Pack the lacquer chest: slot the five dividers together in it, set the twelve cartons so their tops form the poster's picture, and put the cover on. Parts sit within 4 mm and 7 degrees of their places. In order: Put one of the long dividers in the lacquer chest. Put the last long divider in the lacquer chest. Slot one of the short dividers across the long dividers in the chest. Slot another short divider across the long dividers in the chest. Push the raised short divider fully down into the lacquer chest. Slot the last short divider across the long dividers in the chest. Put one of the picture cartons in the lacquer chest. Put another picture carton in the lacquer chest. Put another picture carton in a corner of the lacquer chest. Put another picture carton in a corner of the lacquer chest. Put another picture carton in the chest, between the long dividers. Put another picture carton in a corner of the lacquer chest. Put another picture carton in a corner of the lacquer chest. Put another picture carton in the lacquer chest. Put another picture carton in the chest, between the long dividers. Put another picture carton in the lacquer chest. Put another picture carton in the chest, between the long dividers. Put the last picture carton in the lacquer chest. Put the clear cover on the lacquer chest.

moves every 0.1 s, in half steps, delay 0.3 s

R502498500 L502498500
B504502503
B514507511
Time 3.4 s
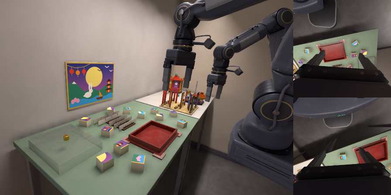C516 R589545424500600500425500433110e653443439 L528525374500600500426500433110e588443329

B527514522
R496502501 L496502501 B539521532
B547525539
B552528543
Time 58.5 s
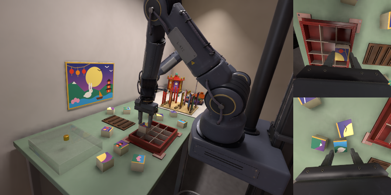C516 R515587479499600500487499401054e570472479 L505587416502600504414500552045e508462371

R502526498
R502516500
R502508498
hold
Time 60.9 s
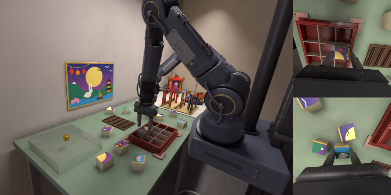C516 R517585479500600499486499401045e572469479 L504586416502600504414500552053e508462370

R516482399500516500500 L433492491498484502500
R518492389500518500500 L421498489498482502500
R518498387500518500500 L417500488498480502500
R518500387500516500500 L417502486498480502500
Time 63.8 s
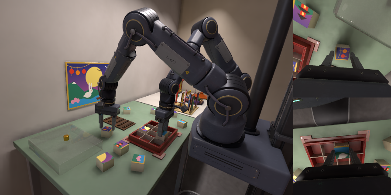C516 R527588402500600500448500415045e562464427 L458592410500600500401500517053e494478367

hold
hold
hold
R502500500500498500508 L504498501500500500497
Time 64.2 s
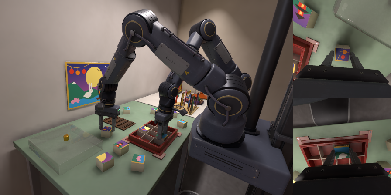C516 R527591402500600500448500415045e561466426 L458593410500600500401500517053e494479367

hold
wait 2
L502498500500500500497
hold
L502498500500500500497
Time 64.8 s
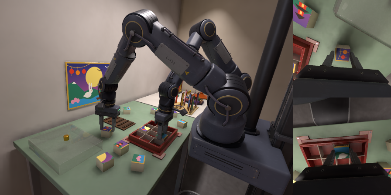C516 R527591402500600500448500414053e561466426 L458593410500600500401500517050e494479367

hold
hold
L502498500500500502497
R502496500 L502494500
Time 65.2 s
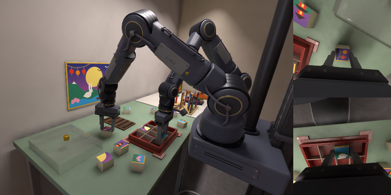C516 R527591402500600500448500414053e561466426 L458593410500600500401500517046e494479367

R502488500 L502486500500500500500
R504474503500502502500 L506472501500496500500
R505460507 L510454499500486500500
R507452519500506500500 L518438501500470500500
R515460538500510500500 L527436498500450500500
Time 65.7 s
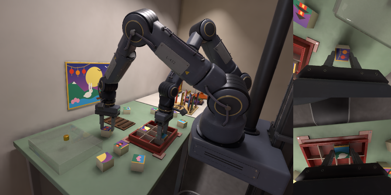C516 R527590402500600500448500414053e562465427 L458591409500600500401500517045e495477366

R522472560500516500500 L535446497500436500500
R529486579500522500500 L539464495500426500500
R533494594500526500500 L543480496500418500500
R535500598500528500500 L543492496500416500500
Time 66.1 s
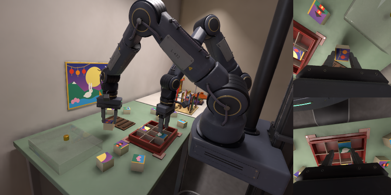C516 R529581408499600500444500417053e568458433 L462579409499600500401499490045e502467365

R535500598500528500500 L543496496500418500500
R534500600502528500500 L543498496500418500500
R536498600502528500500 L543498496500418500500
R536498600500530500500 L543498496500416500500
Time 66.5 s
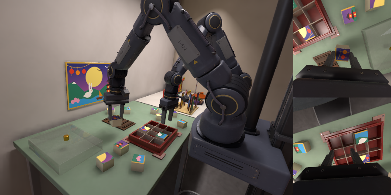C516 R535581426500600500429499430053e573454443 L470576408499600500423500437045e509461368

R536498602500530500500 L543498494500416500500
R534500602500528500500 L543498494500416500500e526484516
R536500600500528498500 L545500494500416500500
R535500598500528500500 L543500496500418498500
